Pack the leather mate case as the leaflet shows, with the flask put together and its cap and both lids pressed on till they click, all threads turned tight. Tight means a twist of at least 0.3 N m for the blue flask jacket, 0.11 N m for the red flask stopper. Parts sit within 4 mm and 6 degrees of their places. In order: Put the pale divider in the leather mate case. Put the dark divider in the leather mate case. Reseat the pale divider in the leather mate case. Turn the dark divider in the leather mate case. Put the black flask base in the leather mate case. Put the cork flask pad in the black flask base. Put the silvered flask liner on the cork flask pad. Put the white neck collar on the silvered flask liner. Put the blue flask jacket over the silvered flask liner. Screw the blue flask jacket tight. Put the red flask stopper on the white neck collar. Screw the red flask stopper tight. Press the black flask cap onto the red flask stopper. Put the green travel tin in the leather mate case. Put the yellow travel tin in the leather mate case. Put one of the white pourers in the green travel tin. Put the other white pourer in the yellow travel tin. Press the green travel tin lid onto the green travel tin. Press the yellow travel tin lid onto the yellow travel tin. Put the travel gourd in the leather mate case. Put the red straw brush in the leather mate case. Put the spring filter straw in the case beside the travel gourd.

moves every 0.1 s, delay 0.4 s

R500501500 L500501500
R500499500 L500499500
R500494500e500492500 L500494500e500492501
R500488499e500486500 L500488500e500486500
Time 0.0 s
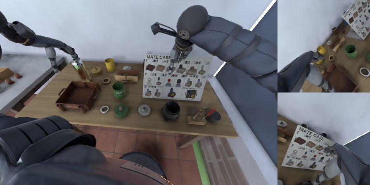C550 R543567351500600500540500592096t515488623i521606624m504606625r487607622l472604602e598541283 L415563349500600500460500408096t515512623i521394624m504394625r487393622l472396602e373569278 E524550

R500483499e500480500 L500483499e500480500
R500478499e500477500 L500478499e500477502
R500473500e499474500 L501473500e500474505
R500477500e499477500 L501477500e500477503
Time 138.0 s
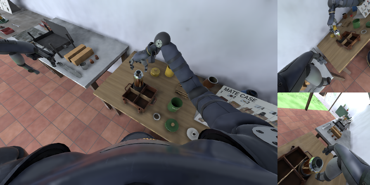C560 R503609357500600501405500532075t515503625i524592626m507593626r490540566l478539560e575602305 L396576327500600501429500429053t515487625i524420626m507419626r490460566l478461559e363553238 E495560

R523528459t500502500i500499500m500498500r500499500l500501500
R523528459t500495500m500501501l500500501
R523529459r500500501
R523530459t500496500m500502500
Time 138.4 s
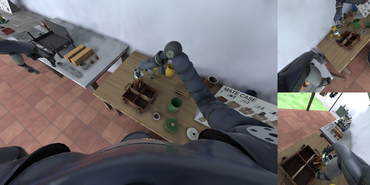C560 R512612340500600501406500533064t515509625i524588626m506587625r490540566l479539559e586607296 L396576327500600501429500429053t515487625i524420626m507419626r490460566l478461559e362553238 E495560

R522532460e529500449
R520535463e526496448
R518539467e523491450
R516543471e519489453
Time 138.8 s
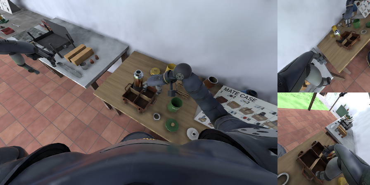C560 R524626319500600501406500534065t515507625i524587626m506587626r490540566l479539560e604612270 L396576327500600501429500429053t515487625i524420626m507419626r490460566l478461559e362553238 E495560

R514547476
R511550482
R507546488
R503537494500501500500
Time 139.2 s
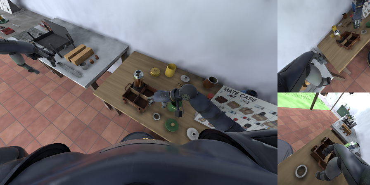C560 R531640306500600501406500533065t515507625i524587626m506587625r490540566l479539560e612611252 L396576327500600501429500429053t515487625i524420626m507419626r490460566l478461559e362553238 E495560

R501524498
R500510500
R500503500
hold
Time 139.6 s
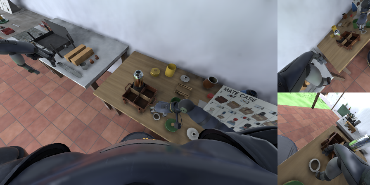C560 R535662298500600500406500534065t515507625i524587626m506587625r490540566l479539560e615608237 L396576327500600501429500429053t515487625i524420626m507419626r490460566l478461559e362553238 E495560

hold
R499510500
R499520500499500500500
R500521500
R500517501
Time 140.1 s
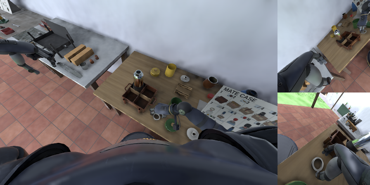C560 R535664298500600500406500534065t515507625i524587626m506587625r490540566l479539560e615609237 L396576327500600501429500429053t515487625i524420626m507419626r490460566l478461559e362553238 E495560

R500510500
hold
hold
Rt500504500i500497500m500496500
